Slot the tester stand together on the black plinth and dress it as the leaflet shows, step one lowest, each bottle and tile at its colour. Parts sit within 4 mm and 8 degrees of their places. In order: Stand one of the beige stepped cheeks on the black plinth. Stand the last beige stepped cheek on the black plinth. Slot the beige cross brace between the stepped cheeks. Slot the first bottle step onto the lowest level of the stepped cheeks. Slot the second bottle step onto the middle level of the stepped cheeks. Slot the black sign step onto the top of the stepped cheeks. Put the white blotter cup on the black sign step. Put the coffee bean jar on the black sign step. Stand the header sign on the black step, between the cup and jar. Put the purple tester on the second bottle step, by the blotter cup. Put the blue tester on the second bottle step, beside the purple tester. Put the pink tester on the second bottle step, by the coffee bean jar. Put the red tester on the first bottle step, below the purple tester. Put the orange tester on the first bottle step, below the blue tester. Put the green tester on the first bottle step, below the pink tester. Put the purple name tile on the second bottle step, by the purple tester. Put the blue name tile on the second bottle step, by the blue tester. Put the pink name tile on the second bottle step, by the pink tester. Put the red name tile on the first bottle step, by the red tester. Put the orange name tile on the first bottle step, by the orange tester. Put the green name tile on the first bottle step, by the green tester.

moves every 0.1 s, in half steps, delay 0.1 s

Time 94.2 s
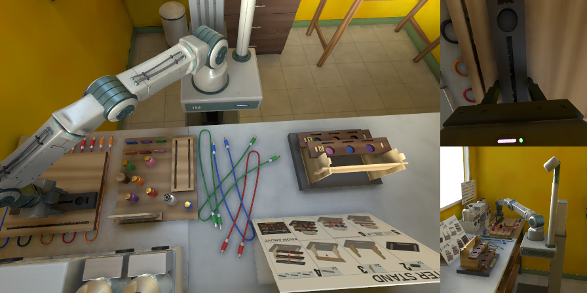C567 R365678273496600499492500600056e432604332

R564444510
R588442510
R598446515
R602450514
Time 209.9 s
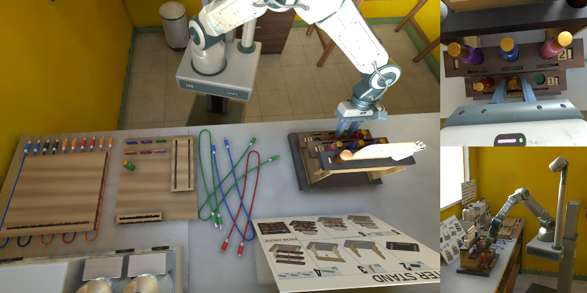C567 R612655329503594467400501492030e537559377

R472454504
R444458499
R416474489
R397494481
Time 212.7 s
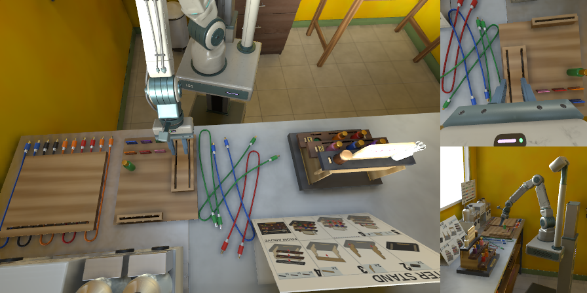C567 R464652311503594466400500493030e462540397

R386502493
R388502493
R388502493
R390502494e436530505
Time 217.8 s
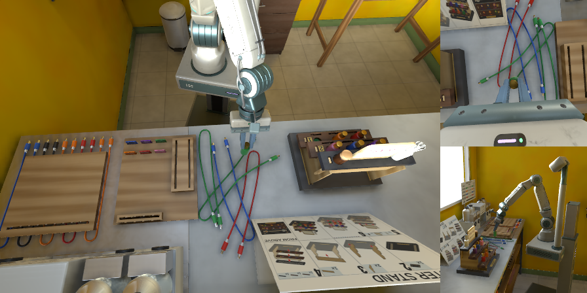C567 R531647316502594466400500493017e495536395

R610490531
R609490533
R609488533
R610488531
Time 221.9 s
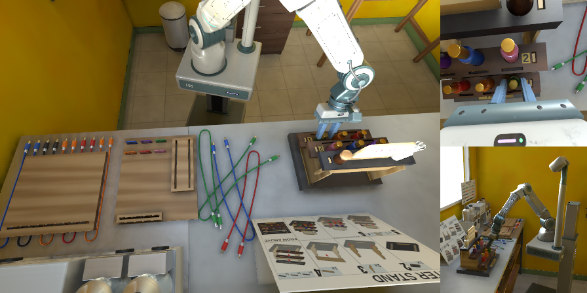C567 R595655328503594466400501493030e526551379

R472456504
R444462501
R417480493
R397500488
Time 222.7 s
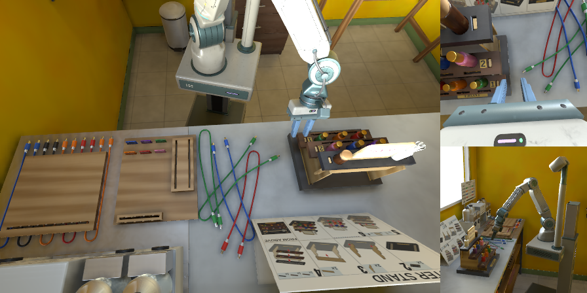C567 R565649326504594466400501493048e506540390

R388512485501500502500e452486516
R388512485e456488517
R389514487e460490518
R389514487e461492514
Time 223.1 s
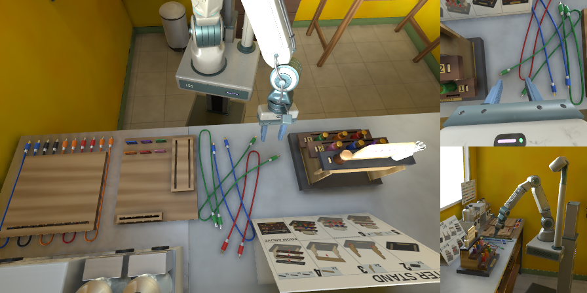C567 R541652323503594466400501492048e497537393

R388512485
R388514485
R388514485
R388512485
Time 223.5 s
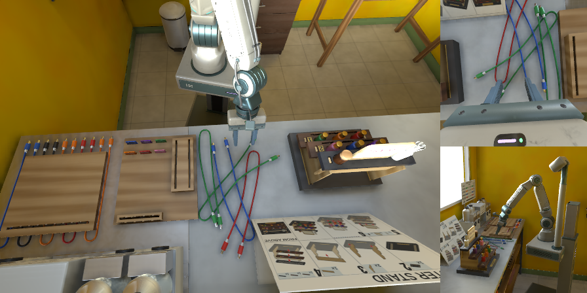C567 R518655320503594467400501492048e488536395

R389512487
R388514493
R388514500
R388512508
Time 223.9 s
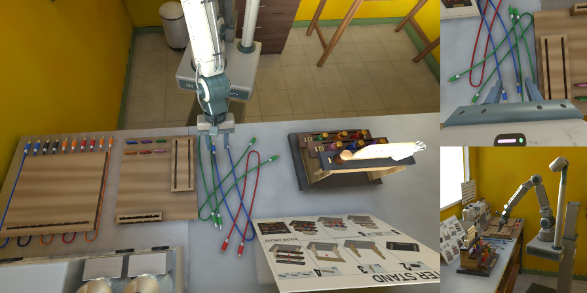C567 R495658318503594467400501493048e478537395

R389512517499500502500
R390512523
R392512530e437508526
R391512532e433510531
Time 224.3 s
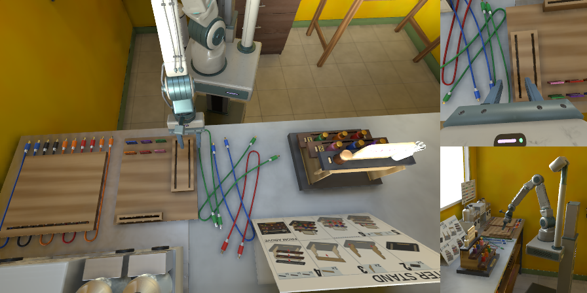C567 R472660321503594466400500492048e466538399

R391512534e434512533
R393512534e436514536
R393510534e435518538
R395512533499502502500e437520538
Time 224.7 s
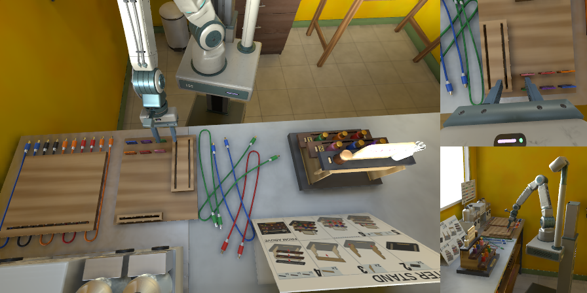C567 R450663328503594466400501492048e452541407

R404516529e441522531
R421520521
R451526511
R479530502
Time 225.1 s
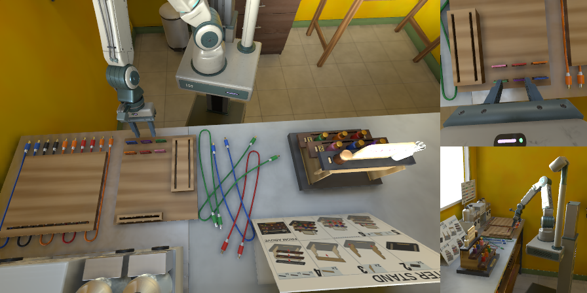C567 R431666334502594466400500493048e441546411

R494520498
hold
hold
hold
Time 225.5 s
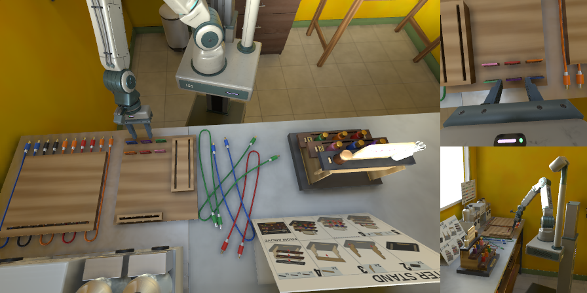C567 R430670334502594466400500493048e440547410

hold
R501510498
R501522498499498498500
R502530494
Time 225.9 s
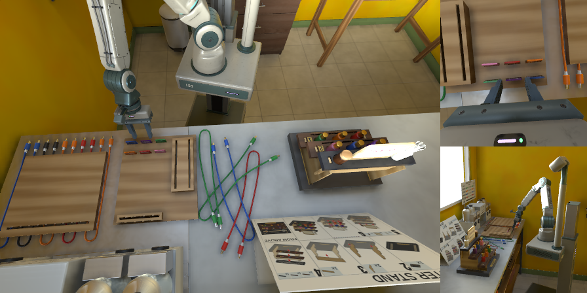C567 R430671334502594466400500493048e438548408

R499534496498500499500
R502530494
R501524496
hold
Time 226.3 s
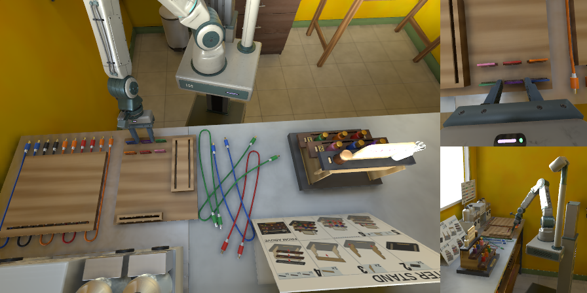C567 R430677332503593465400501492048e436551404

R500504500
hold
R500500500500500500460
R500500500500500500460
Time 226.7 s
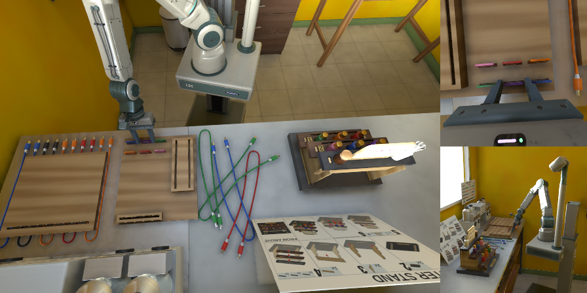C567 R430678332503594465400501493046e436551403

R500500500500500500460
R500500500500500500490
R500500500500500500490
R500500500500500500490
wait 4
R500480500
R505462497
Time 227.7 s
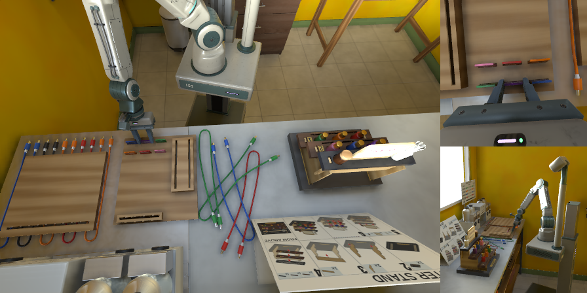C567 R430677332503593465400501493039e436551404

R521448485
R542446468
R564450451
R579454441
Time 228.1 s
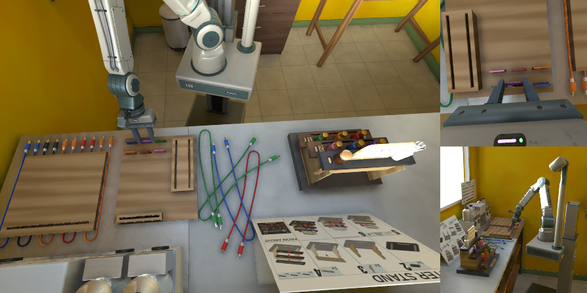C567 R438666327503594465400500493039e444545405

R585456435
R587456435
R592460445
R597462452
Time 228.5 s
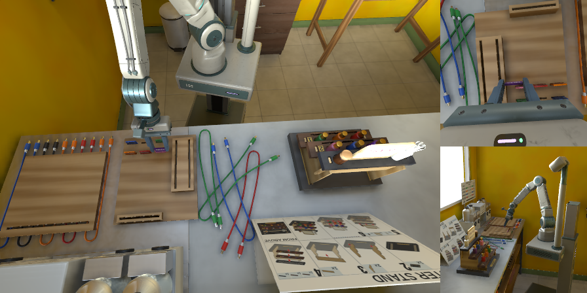C567 R456658314503594465400500493039e456542398

R605468467
R609472481
R613480497
R614484507
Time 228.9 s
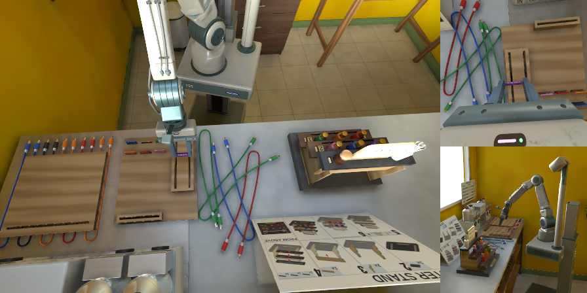C567 R478652309503594465400500493039e470538395

R615488514e551490502
R614488516
R614490516
R616490516
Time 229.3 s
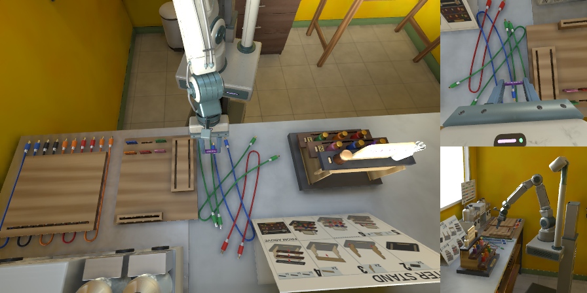C567 R502649312503594465400500493039e481536396

R614490516
R615488514
R615488514502500499500
R614488516
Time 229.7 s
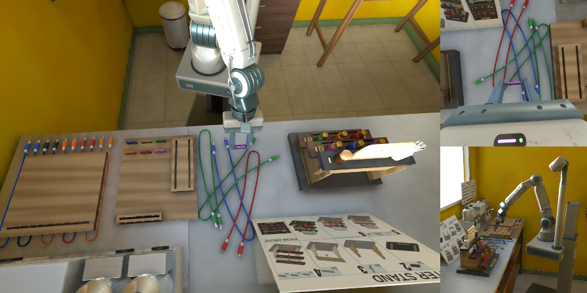C567 R526647315503594466400500493039e490536394

R614488516
R614490516
R614490516
R614490516e540518470
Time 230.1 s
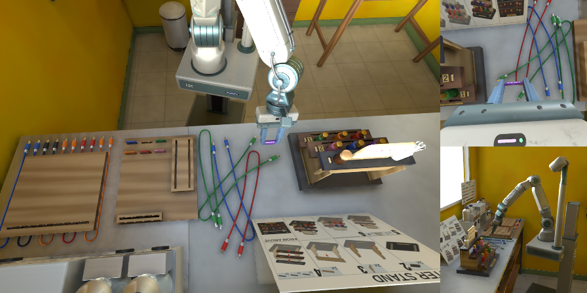C567 R550645318503594466400500493039e499538390

R614488516e542520468
R614488516e549524468
R616488516
R614490516
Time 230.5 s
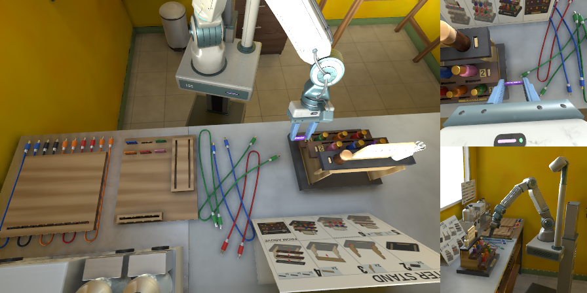C567 R574642322503594466400500493039e508543383

R614490516
R614488516
R614488516
R615488514
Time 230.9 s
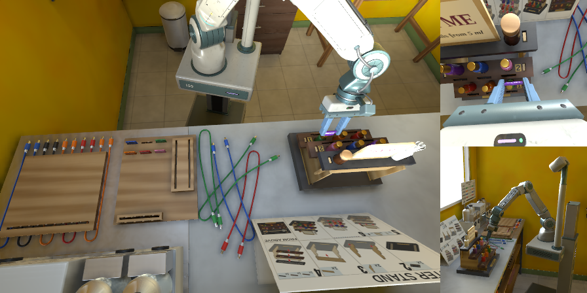C567 R598640325502594466400500493039e522550378

R613490511
R612492509
R601500495e576566480
R588508481
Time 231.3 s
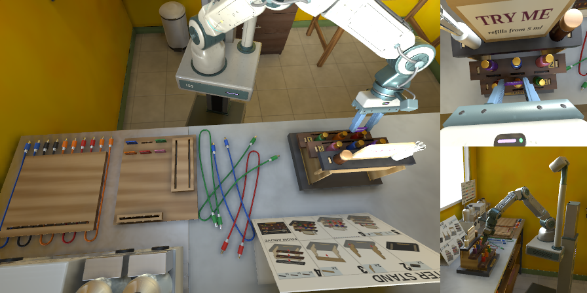C567 R621638326502594467400500493039e539562375

R563518476
R538522484
R517524490
R507524496
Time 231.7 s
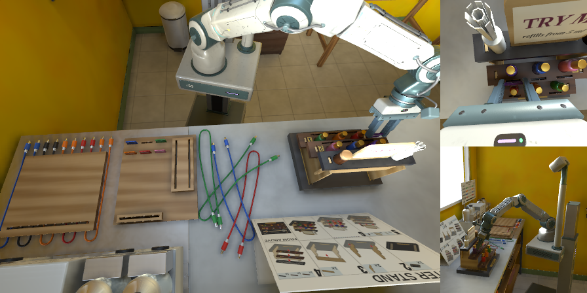C567 R630643322503594466400500493039e547572372

R502516499
hold
hold
hold
R500500500
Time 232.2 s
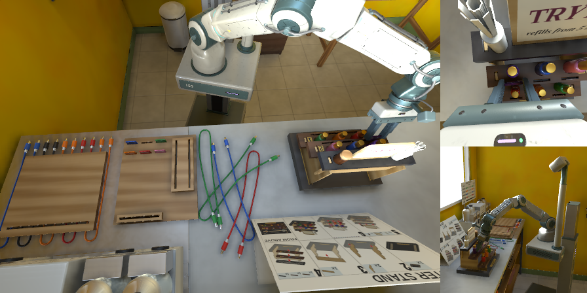C567 R631645322503594466400500493039e548573372

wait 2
R499508502
R499514502501500502500
R498516499
R500514500500500500500
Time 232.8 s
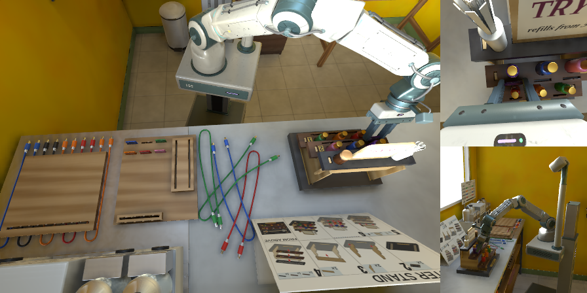C567 R631648322502594467400499493039e549574372

R500514500
R498518499
hold
R498506499
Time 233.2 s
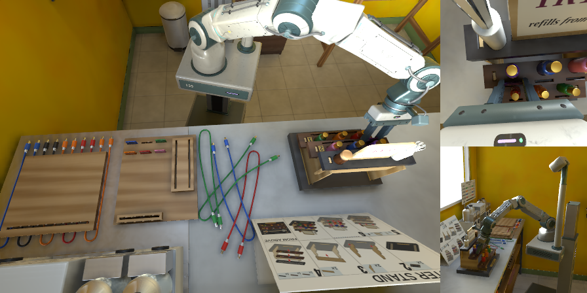C567 R631649322502594466400500493039e549574372

hold
hold
R500506500500500500510
R500506500500500500509
hold
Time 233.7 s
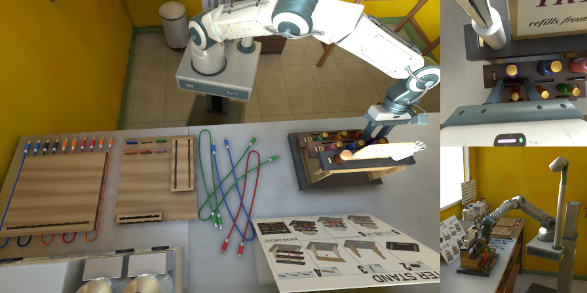C567 R631650322502594466400500493048e549575372

hold
hold
hold
R499482504
R493464509
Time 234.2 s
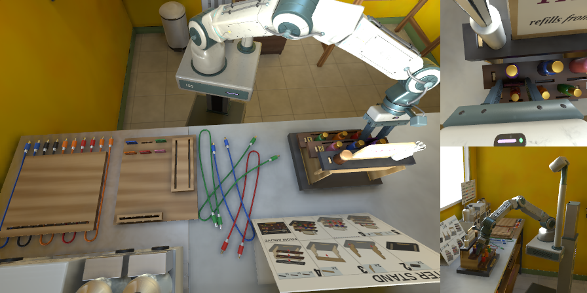C567 R631649322502594466400500493048e549574372

R471454515
R443460519
R414476519
R395496520e418430512
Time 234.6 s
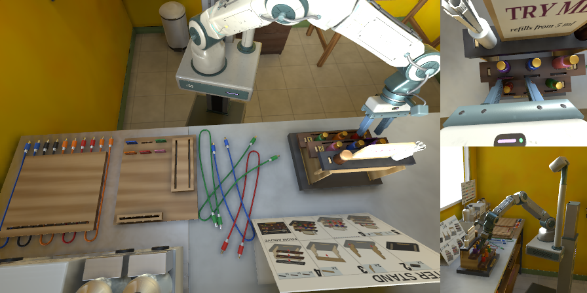C567 R620642326503594466400500493048e539562375

R387508518e417436514
R386510514
R386512507
R386514499
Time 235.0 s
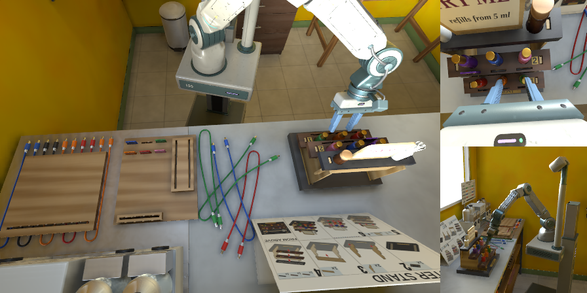C567 R597644329503594466400500493048e522550379

R388516493
R389518489
R387518487
R387518487
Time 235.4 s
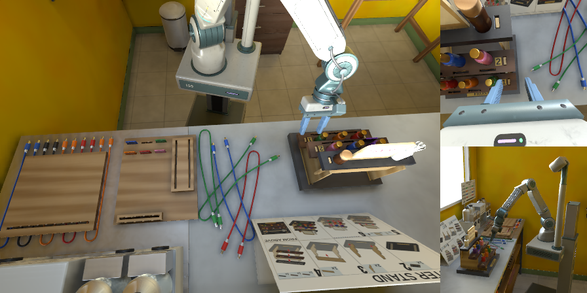C567 R573647327503594466400500493048e510542385

R387516487
R387516487
R388518485e452486516
R387518487
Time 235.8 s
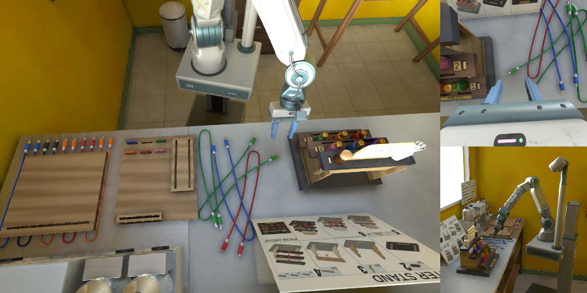C567 R550651324503594466400500493048e500538390

R387518487
R387516487
R388518485
R388518485
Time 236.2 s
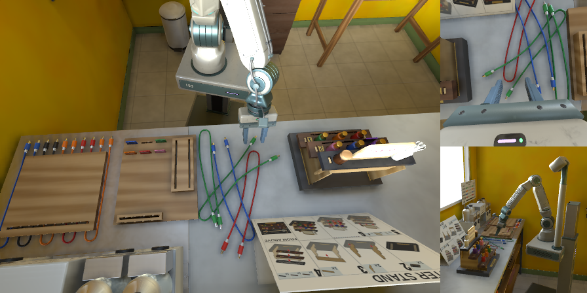C567 R527655321503594466400500493048e491537393

R387518487
R387516489
R386516491
R388516493
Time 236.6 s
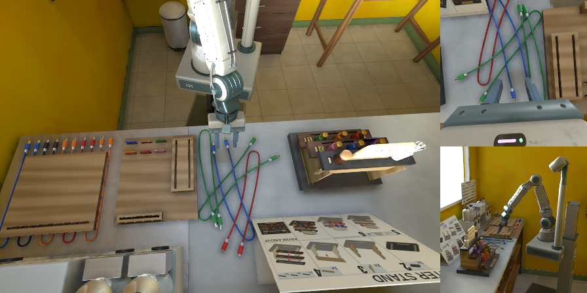C567 R503658319503594466400501493048e482537394

R388514500
R386512505
R386510514
R386508520501502502500e433508525
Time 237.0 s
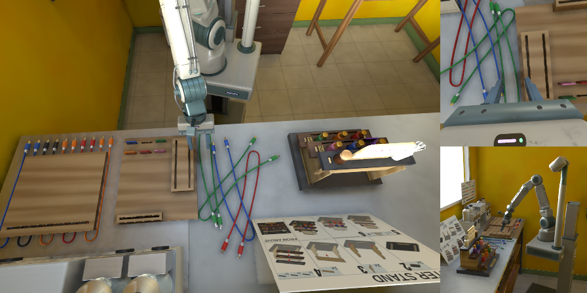C567 R480661320503594466400501493048e470538396

R388506522e431510530
R389506525e433512533
R387506524
R389506525
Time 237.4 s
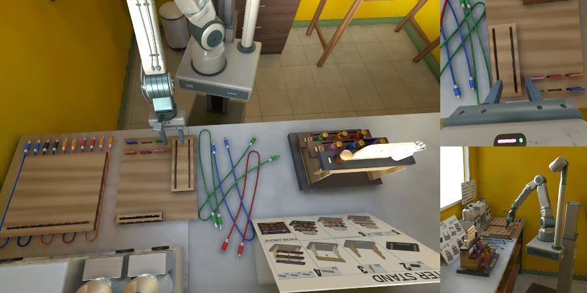C567 R456662325502594466400500493048e455541403

R389506525
R389506525
R387506524
R389508525
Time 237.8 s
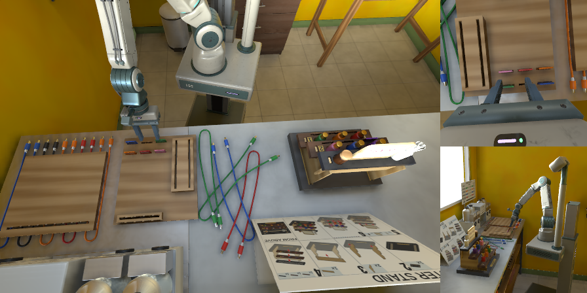C567 R433663330502594466400500493048e441546411

R400510522
R418516516
R448524508
R477530500
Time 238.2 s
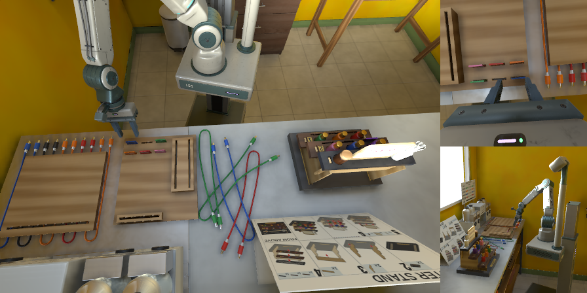C567 R416667334502594466400500493048e431552416

R495520496
hold
hold
hold
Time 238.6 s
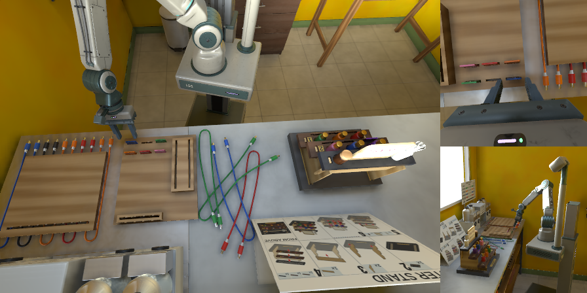C567 R415669333502594466400500493048e430553415

hold
R501510498498500499500
R499522496
R500532494
R502534492
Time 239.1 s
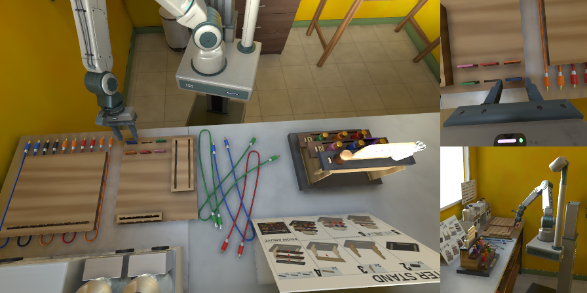C567 R415673332502594465400500493048e428555413

R502530494
R501524496
R499512498
R500504500
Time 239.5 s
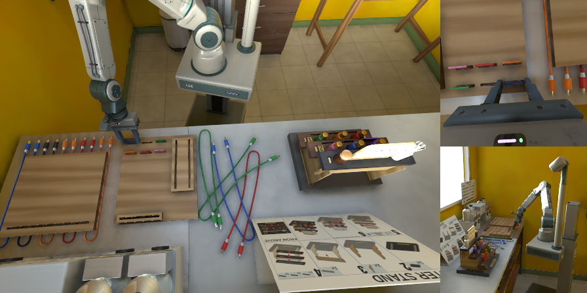C567 R415678331502594465400500493048e427557409

R500500500
R500500500500498500460
R500500500500498500460
R500500500500500500460
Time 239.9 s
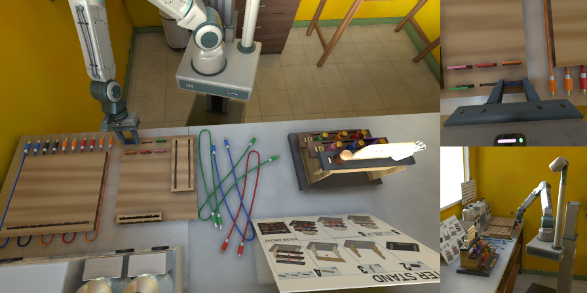C567 R415678331503594465400500493039e426558409

hold
hold
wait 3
R500480500
R506462500
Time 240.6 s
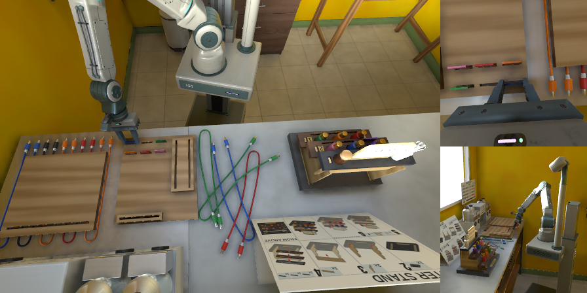C567 R415678331503594465400500493039e427557410

R530456496
R559462490e535470502
R588472483e548466484
R605480482e563462468
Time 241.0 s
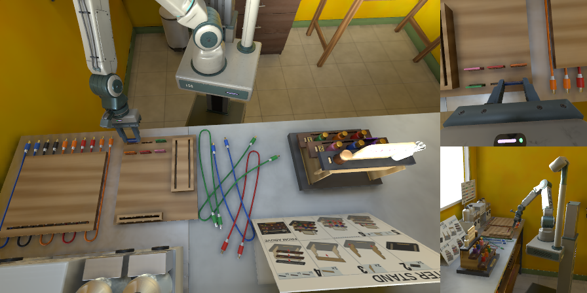C567 R423670330502594465400500493039e434551410

R614486478e572464458
R614486478e574466459
R612488480e575470461
R614486478e577474463
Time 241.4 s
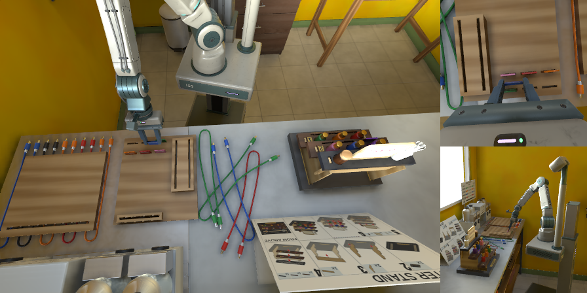C567 R447667326502594465400500493039e450543401

R614486478e578480468
R614486478e578482472
R614486480e575486476
R615486484501500498500e573486483
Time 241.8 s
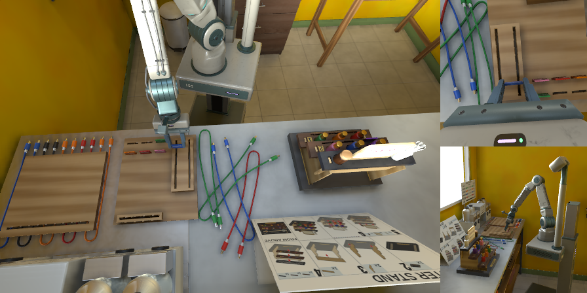C567 R470664321502594466400500493039e467539395

R613484490e571488491
R614482495e566490496
R615478499e560490502
R613478503
